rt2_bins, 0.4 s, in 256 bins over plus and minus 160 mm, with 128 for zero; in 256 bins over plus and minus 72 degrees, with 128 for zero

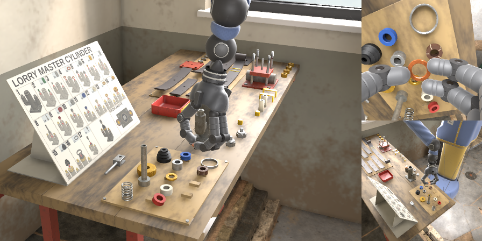R 752 55 80, 18 11 -98, -72 70 -5, 17, tips 0 -26 159, 15 16 160, -15 11 160. Base. Camera 775 1105 629, 2 -91 -41, -100 -3 2

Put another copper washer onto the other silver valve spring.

0 124 63 150 120 137 149 251 128 128 128 128 128 128 128 128 128 128 128 128
